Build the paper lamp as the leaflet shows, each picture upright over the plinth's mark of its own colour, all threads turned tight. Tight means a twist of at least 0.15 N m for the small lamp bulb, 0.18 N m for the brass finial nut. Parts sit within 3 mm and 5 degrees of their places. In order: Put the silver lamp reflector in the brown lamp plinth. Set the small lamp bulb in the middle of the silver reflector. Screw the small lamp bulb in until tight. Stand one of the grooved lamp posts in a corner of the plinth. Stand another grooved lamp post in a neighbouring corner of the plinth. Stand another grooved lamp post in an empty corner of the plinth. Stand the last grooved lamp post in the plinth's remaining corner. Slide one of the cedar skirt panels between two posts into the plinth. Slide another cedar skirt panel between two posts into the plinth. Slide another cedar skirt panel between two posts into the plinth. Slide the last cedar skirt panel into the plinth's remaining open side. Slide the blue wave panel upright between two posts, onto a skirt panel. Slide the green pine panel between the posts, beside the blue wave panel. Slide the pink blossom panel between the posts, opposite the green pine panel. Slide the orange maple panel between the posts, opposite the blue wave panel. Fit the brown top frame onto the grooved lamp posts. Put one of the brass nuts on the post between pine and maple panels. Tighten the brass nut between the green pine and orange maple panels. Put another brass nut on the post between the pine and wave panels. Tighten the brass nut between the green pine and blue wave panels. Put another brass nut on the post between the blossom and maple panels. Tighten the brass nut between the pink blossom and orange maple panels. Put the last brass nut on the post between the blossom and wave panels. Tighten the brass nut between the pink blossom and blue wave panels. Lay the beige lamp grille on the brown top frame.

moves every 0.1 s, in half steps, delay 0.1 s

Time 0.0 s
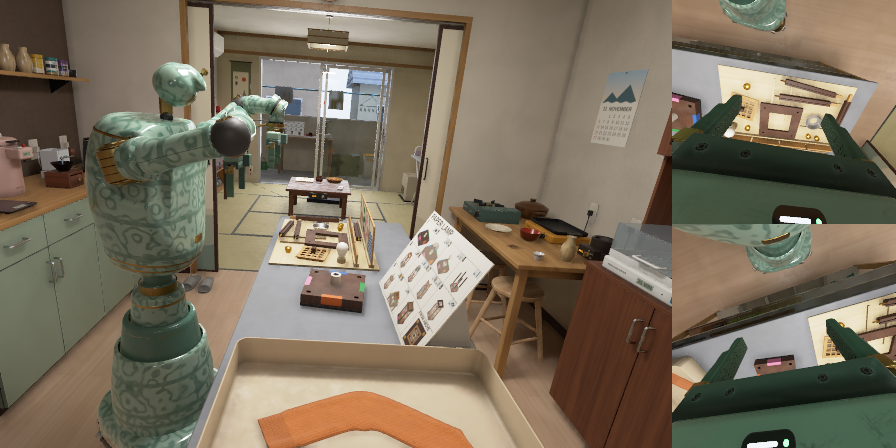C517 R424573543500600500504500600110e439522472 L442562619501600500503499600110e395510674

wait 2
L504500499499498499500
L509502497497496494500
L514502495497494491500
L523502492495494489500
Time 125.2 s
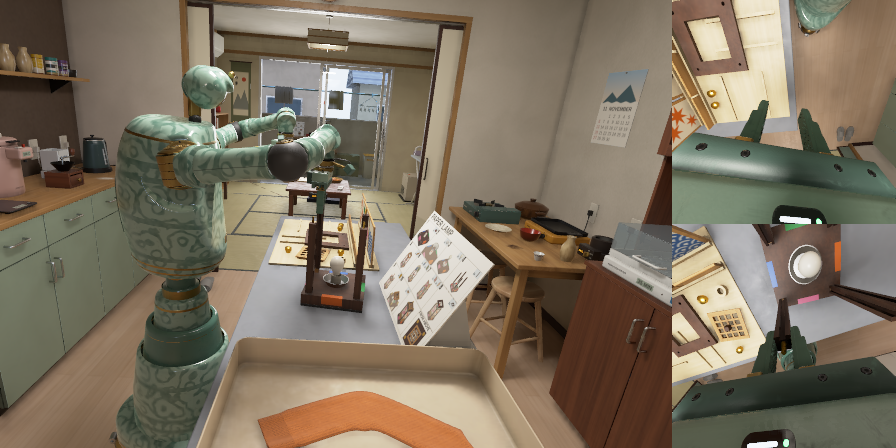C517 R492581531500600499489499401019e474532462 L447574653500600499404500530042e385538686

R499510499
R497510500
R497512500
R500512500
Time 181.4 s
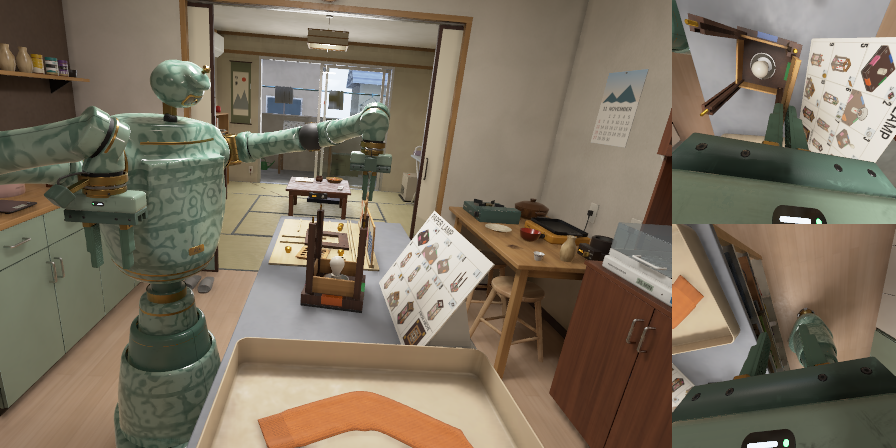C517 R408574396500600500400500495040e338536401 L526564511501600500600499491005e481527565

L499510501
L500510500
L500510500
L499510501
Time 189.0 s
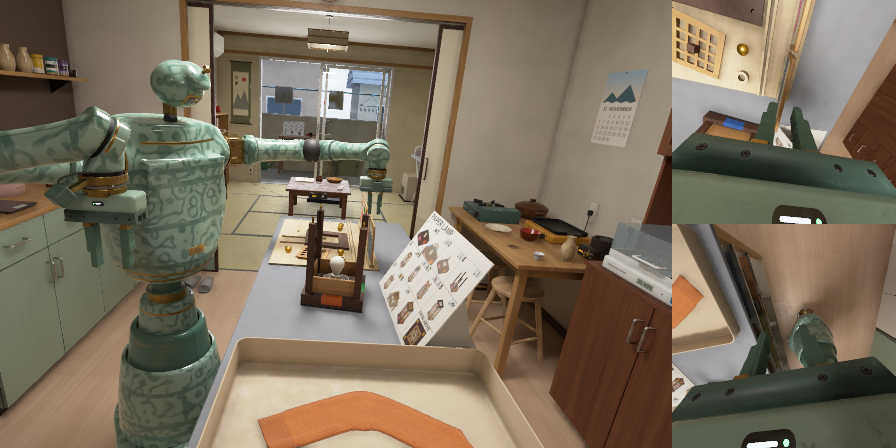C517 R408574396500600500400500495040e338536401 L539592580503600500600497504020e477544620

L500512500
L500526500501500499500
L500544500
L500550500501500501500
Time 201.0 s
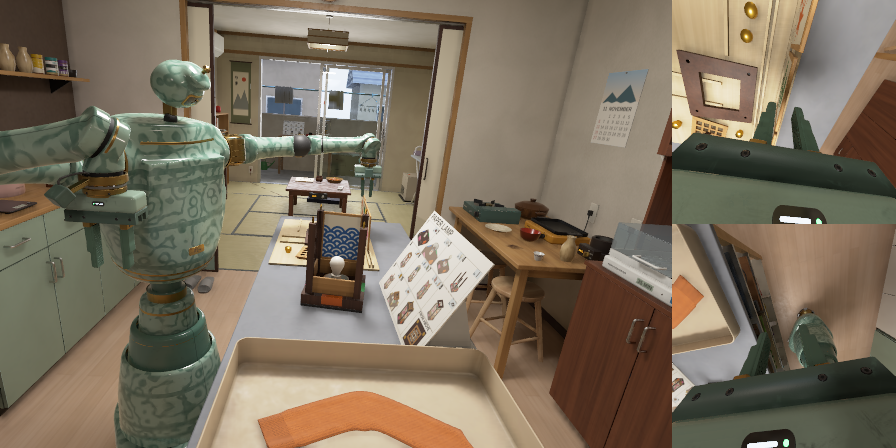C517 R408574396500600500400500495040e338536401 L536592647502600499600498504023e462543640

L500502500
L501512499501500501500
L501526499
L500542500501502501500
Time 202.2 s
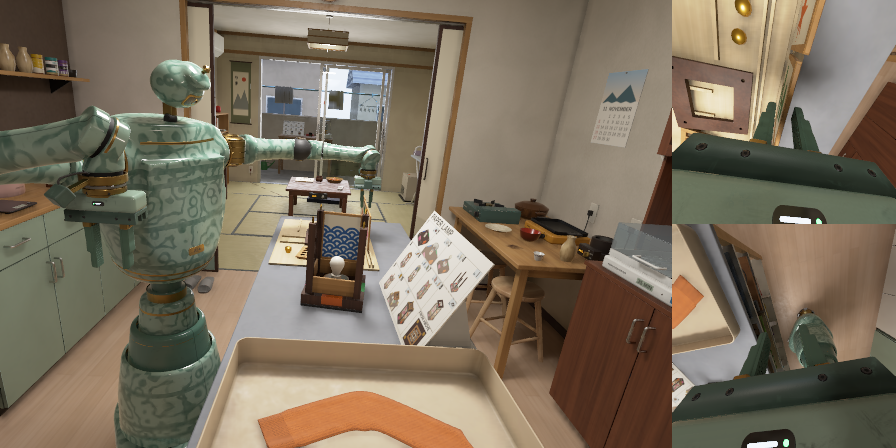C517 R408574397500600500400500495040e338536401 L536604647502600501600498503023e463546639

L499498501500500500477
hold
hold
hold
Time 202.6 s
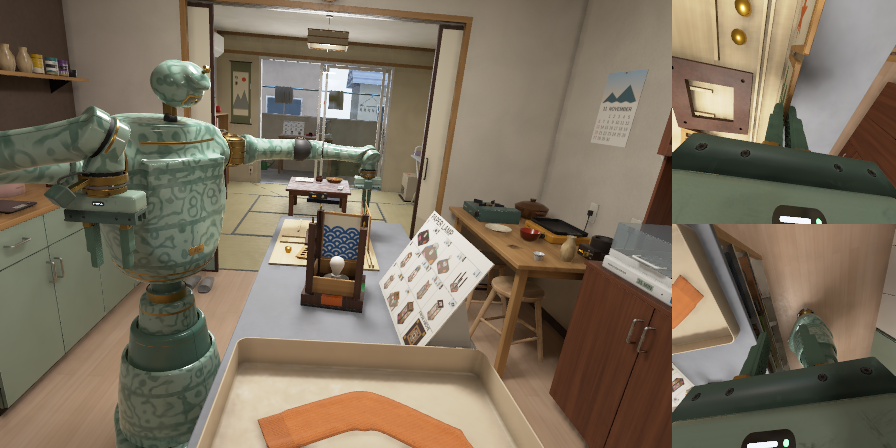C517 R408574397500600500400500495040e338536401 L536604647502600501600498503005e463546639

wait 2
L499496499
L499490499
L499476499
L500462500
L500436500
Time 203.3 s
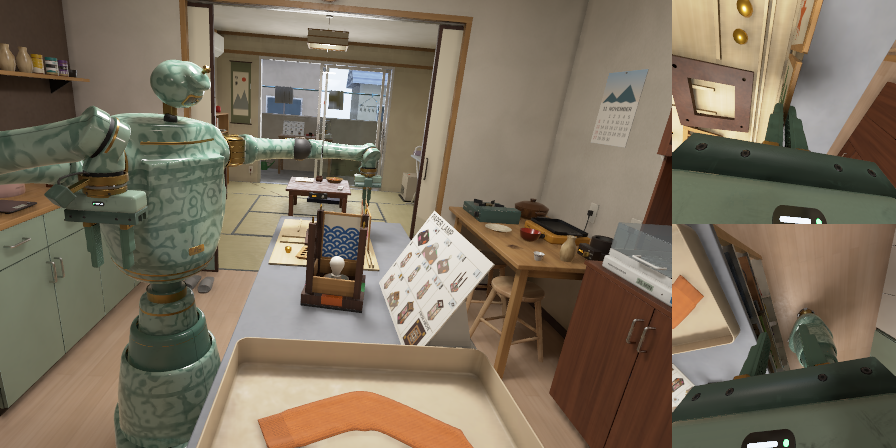C517 R408574397500600500400500495040e338536401 L536601647502600501600498503005e463546640

L500414500
L499396501
L499384501
L499380499
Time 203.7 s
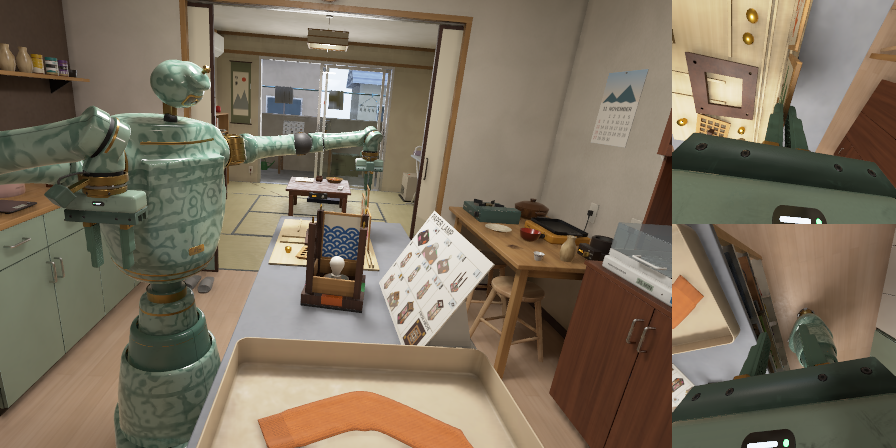C517 R408574397500600500400500495040e338536401 L536582647502600501600498503005e464541638

L499382490501502501500e515432464
L495396469e511430471
L493412446501502501500e499444479
L489440416500504503500e493464490
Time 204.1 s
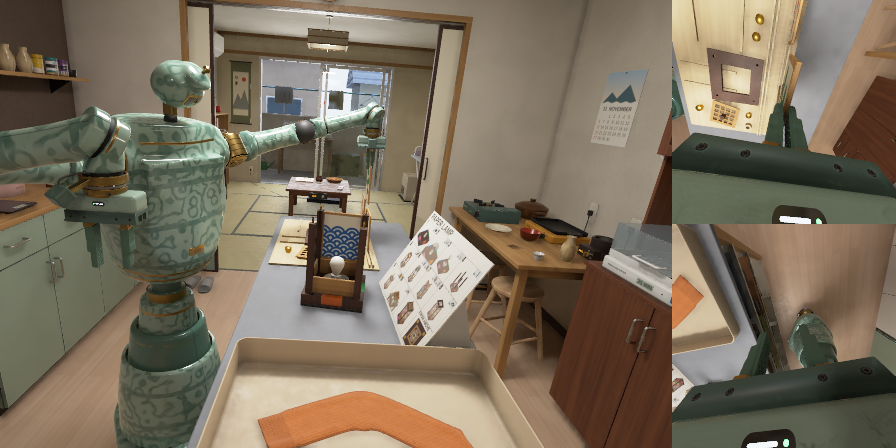C517 R408574396500600500400500495040e339536401 L536560643502600501600498503005e466528633

L487458396
L485470385499504501500
L486470378499504501500e503478483
L485470377499504501500
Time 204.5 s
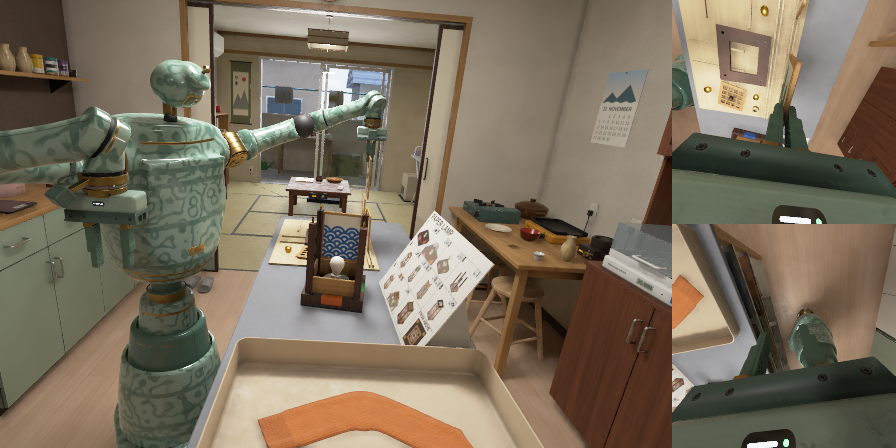C517 R408574397500600500400500495040e339536401 L534551621502600502600498500005e466523631

L485470377499504501500
L486472378499504501500
L486472378497504503500
L486472378497506503500
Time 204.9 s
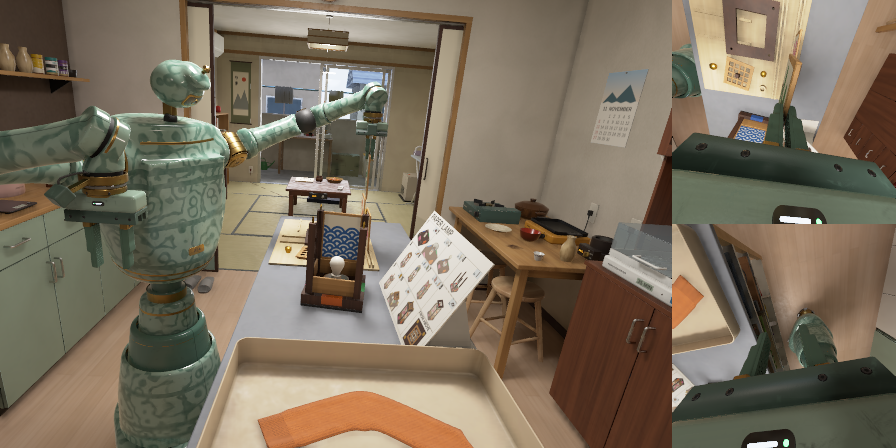C517 R408574397500600500400500495040e339536401 L531545596501600502600499498005e469517624

L485472377
L486472378500504500500
L488472379499504499500
L488472377497506500500
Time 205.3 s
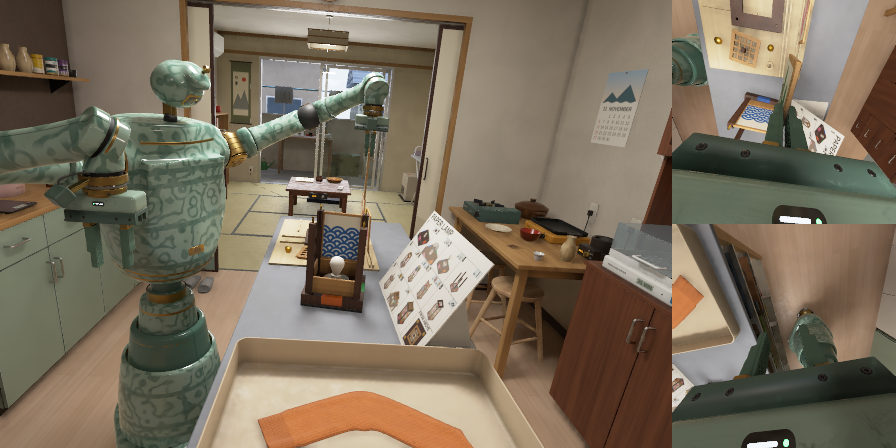C517 R408574396500600500400500495040e339536401 L528539571500600502600500494005e473513611

L486474378
L487482385499504501500
L489492395
L491500421
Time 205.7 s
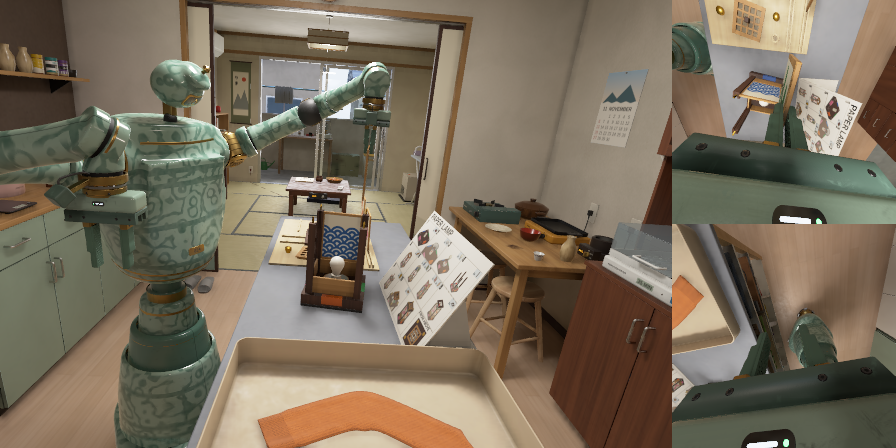C517 R408574396500600500400500495040e339536401 L526535546499600501600501491005e476508592

L494504450499502499500
L498502477
L499500493
hold
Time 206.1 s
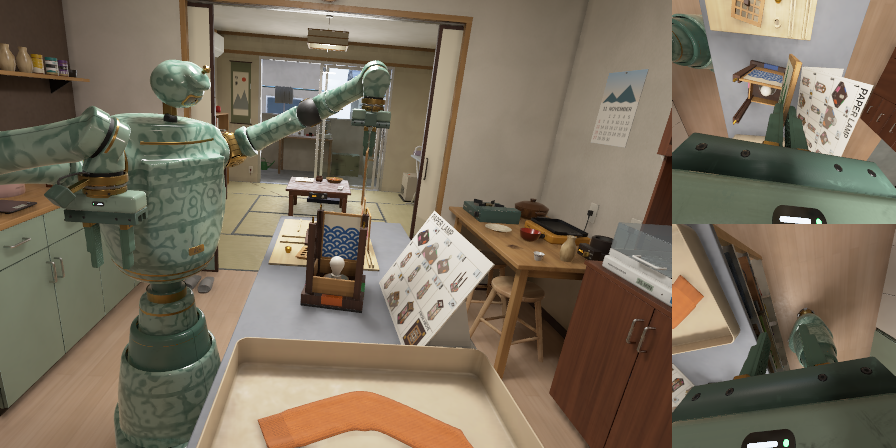C517 R408574396500600500400500495040e339536401 L525535536500600500600500490005e476508582

hold
B500499500
B503494500
B509485500
B515475501
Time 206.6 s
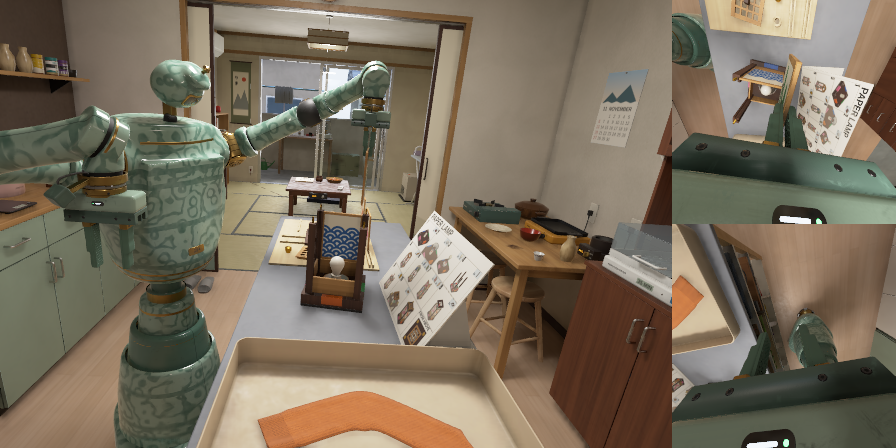C517 R408573396500600500400500495040e338536400 L525536535500600500600500490005e476508581

B519467501
B520464501
B520466501
B517470501
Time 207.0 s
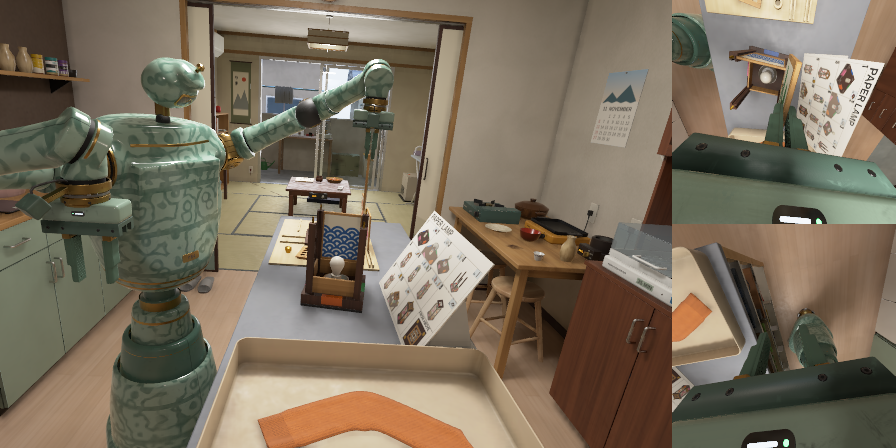C517 R409574381500600501400500495040e339536386 L526536520500600500600500490005e476508567

B512479501
B506489500
hold
hold
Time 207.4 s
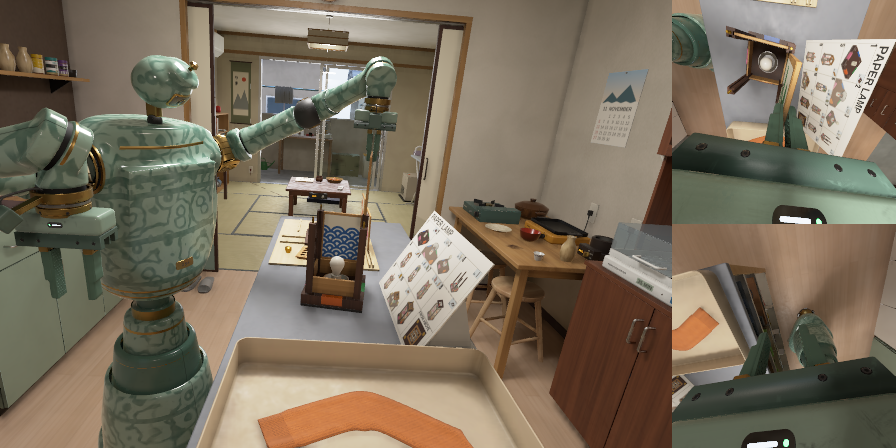C517 R410574370500600501400500494040e340536375 L526536510500600500600500490005e477508556

hold
hold
hold
L499502501
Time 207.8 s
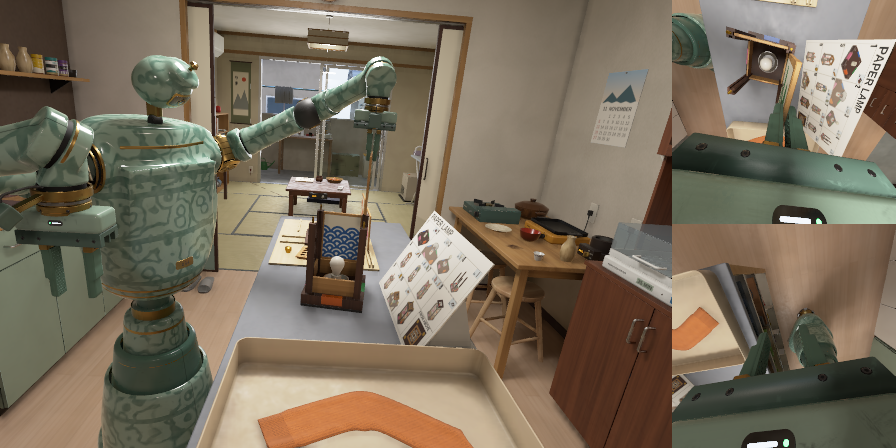C517 R410574371500600500400500494040e340536375 L526536511500600500600500490005e477508556

L500504503
L499508501
L499510499
L500510500501500499500
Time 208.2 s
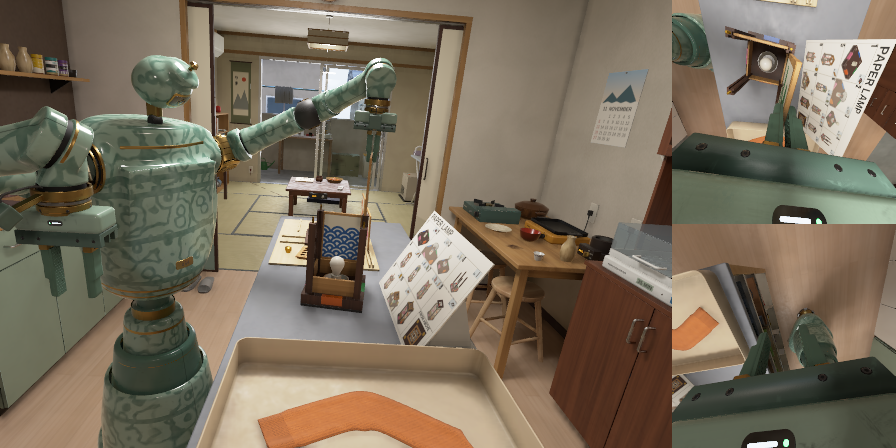C517 R410574371500600500400500494040e340536375 L526537511500600500600500490005e477509557

L499510501
L499510501
L499510501
L500510500
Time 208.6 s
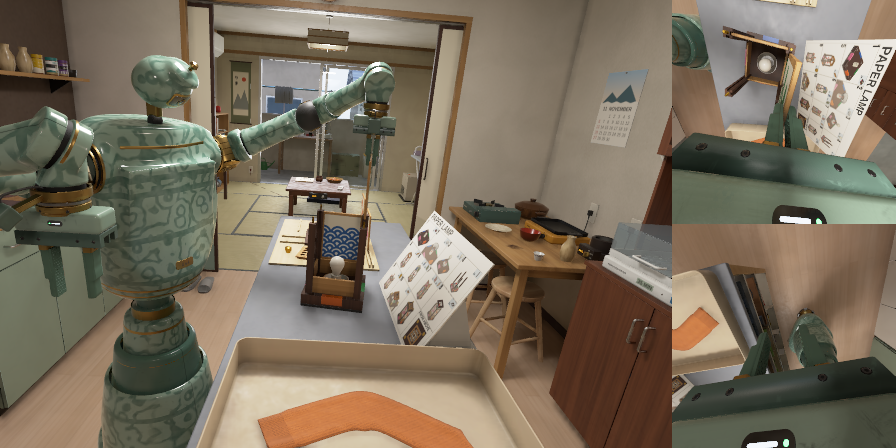C517 R410574371500600500400500494040e340536375 L526539511501600501600499490005e478510558

L500510500
L499510501
L499510501
L499510501
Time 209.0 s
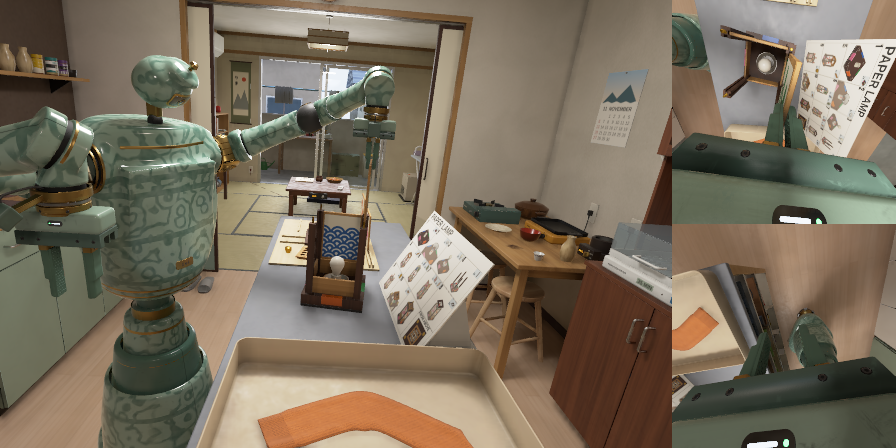C517 R410574371500600500400500495040e340536375 L526541511500600501600500490005e479512559

L497510500
L499510499
L500512500
L499510501
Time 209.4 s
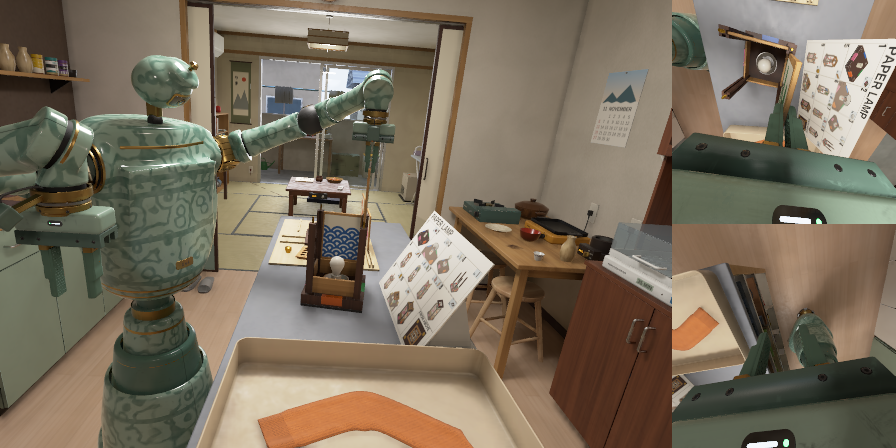C517 R410574371500600500400500495040e340536375 L526544510500600501600500490005e479513560

L499510501
L499498501
hold
hold
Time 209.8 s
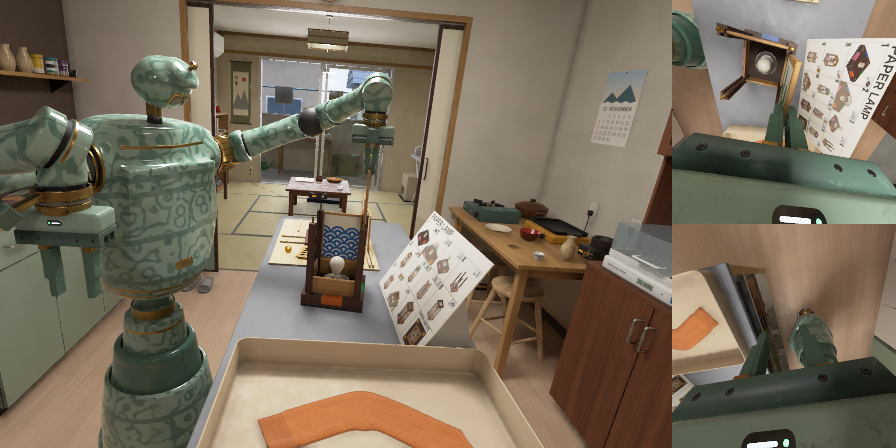C517 R410574371500600500400500494040e340536375 L526545511501600500600499490005e480514561

hold
hold
hold
L500496500
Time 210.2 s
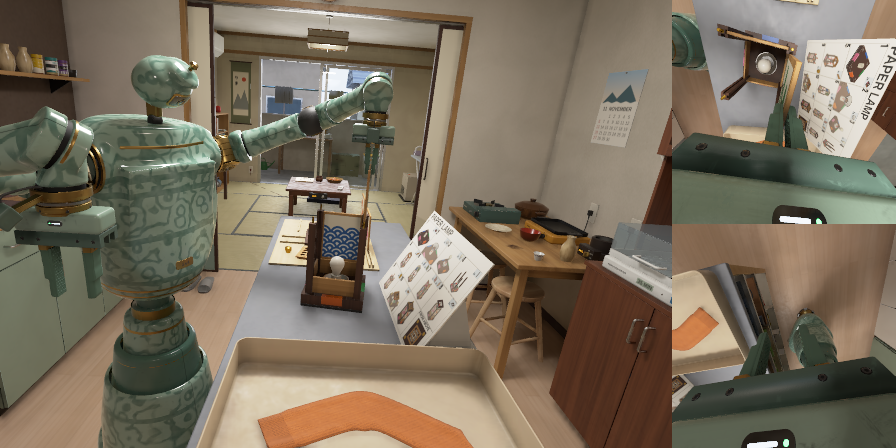C517 R410574371500600500400500495040e340536375 L526545510500600501600500490005e480514561

L500494500
L499490501
L499490501
L499490501
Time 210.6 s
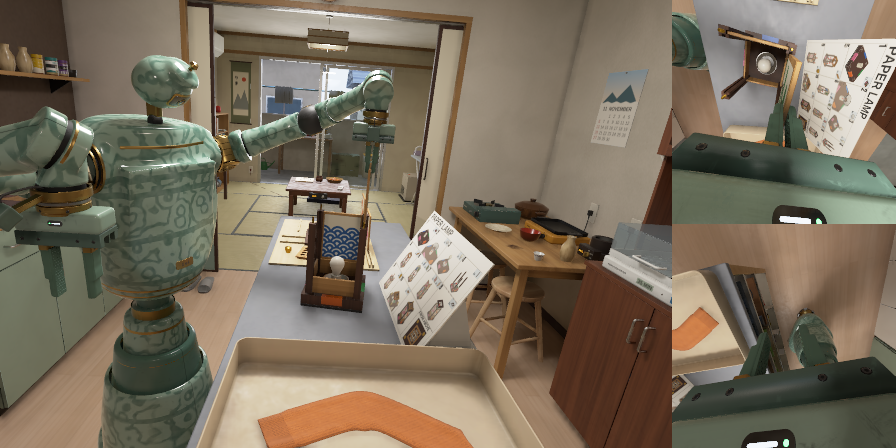C517 R410574371500600500400500495040e340536375 L526543510500600501600500490005e479513560

L500492500
hold
hold
hold
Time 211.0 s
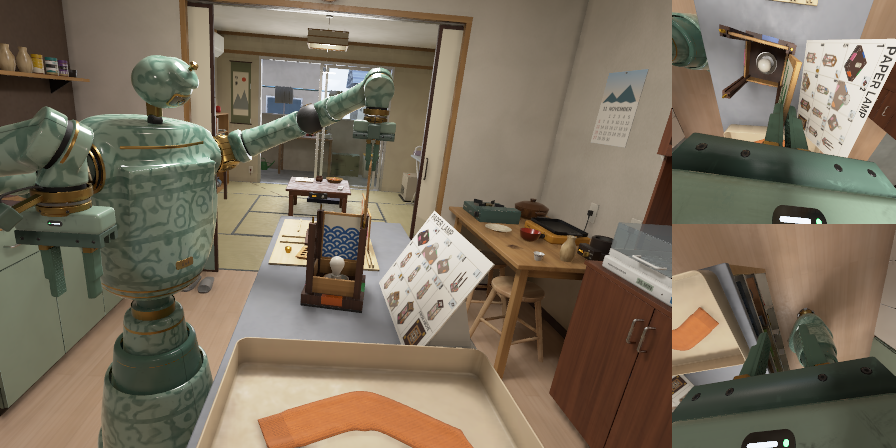C517 R410574371500600500400500495040e340536375 L526542510500600501600500490005e479512560

L499500501
L497504503503500500500
L498506504
L498508504
L500508503
L499508501
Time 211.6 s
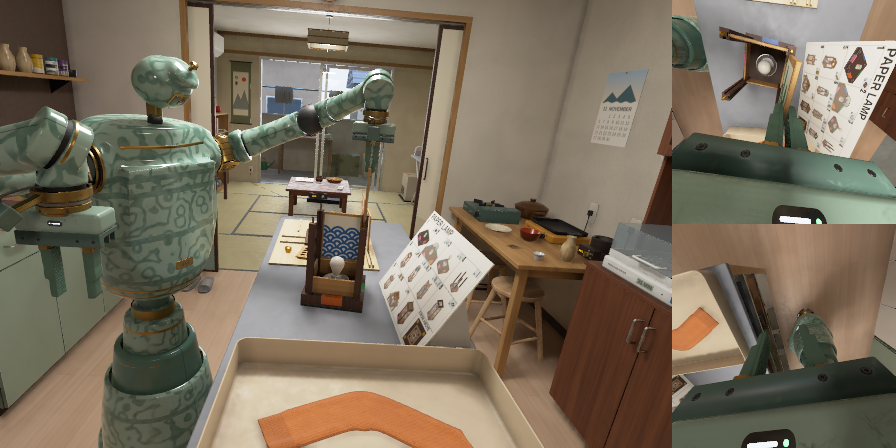C517 R410574371500600500400500495040e340536375 L526544511500600502600500490005e479513560

L499508501
L499510501
L499510501
L499508501
